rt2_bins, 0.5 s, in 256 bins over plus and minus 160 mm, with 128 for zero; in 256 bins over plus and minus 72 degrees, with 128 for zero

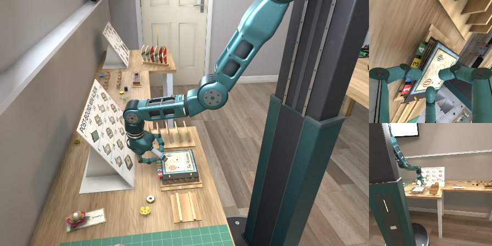R 335 -210 54, -62 2 -78, -75 24 61, 33, tips 0 -26 136, 21 12 135, -21 12 135. Base. Camera 607 582 709, -36 -78 -52, -91 42 1

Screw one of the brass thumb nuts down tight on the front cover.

0 154 156 139 135 100 203 192 128 127 128 130 129 129 126 129 129 128 128 128
